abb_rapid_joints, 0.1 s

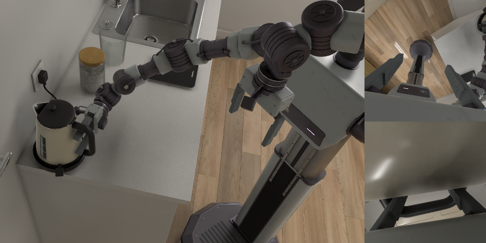R joints 25 51 -37 52 -12 46 132, 629 -415 122, 81 57 -12, -7 -11 -99, 88. L joints 161 4 -123 105 -40 62 -161, 378 -3 522, 0 0 -100, 0 -100 0, 104. Torso joints 918. Camera 926 300 1163, -48 -45 -75, -80 59 16
T_ROB_R: MoveAbsJ [25.1,50.9,-37.5,52.2,-12.5,46.2,132.2], vmax, fine, tool0;
T_ROB_R: g_MoveTo 87.6;
T_ROB_L: MoveAbsJ [161.2,4.1,-123.1,105.3,-40.1,61.5,-161.4], vmax, fine, tool0;
T_ROB_L: g_MoveTo 104.0;
Set_torso [918.2];

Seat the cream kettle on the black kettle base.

T_ROB_R: MoveAbsJ [24.8,51.1,-37.4,52.6,-12.3,45.6,132.1], vmax, fine, tool0;
T_ROB_R: g_MoveTo 104.0;
